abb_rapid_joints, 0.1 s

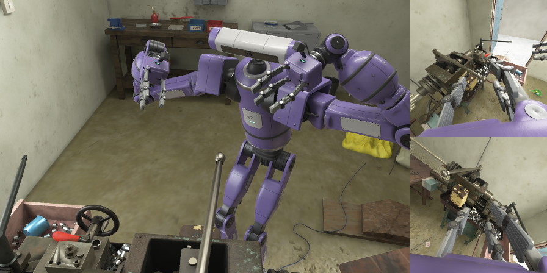R joints 40 67 34 141 -88 77 -1, 454 -173 436, 67 63 -40, 74 -60 31, 45. L joints 23 96 70 144 -75 82 61, 367 198 521, 82 -33 -46, -29 -94 16, 60. Torso joints 469. Camera 1097 548 894, -67 -52 -53, -62 78 2
T_ROB_R: MoveAbsJ [40.3,67.2,34.0,141.0,-87.8,76.9,-0.6], vmax, fine, tool0;
T_ROB_R: g_MoveTo 45.2;
T_ROB_L: MoveAbsJ [23.5,95.8,69.7,143.5,-74.9,81.6,60.7], vmax, fine, tool0;
T_ROB_L: g_MoveTo 60.4;
Set_torso [469.4];

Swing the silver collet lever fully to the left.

T_ROB_R: MoveAbsJ [39.6,67.8,27.7,140.7,-94.1,77.1,0.9], vmax, fine, tool0;
T_ROB_L: MoveAbsJ [20.4,102.8,65.2,141.7,-77.5,79.9,69.6], vmax, fine, tool0;
